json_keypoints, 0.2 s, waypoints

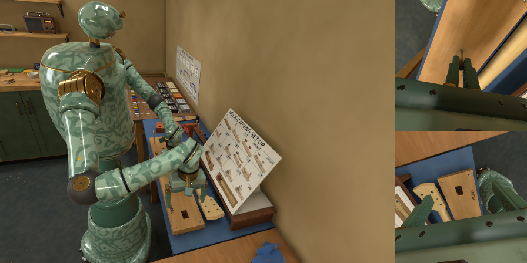R 378 -425 1059, 0 0 -100, -98 -18 0, 110. L 343 -133 948, 0 0 -100, 88 47 0, 9. Base. Camera 315 -943 1656, 13 85 -51, 99 -11 8
{"right": {"points": [378.3, -424.4, 1179.0, 441.8, -413.5, 1058.7, 313.8, -436.4, 1059.4]}, "left": {"points": [342.1, -132.8, 1068.1, 355.3, -126.2, 948.1, 329.9, -139.5, 948.0]}, "base": [0.0, 0.0, 0.000]}

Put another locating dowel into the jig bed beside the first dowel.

{"right": {"points": [378.4, -424.2, 1179.1, 441.9, -413.4, 1058.8, 313.9, -436.3, 1059.4]}, "left": {"points": [341.4, -132.6, 1061.8, 350.8, -128.0, 941.9, 333.1, -137.4, 941.8]}, "base": [0.1, -0.1, -0.001]}
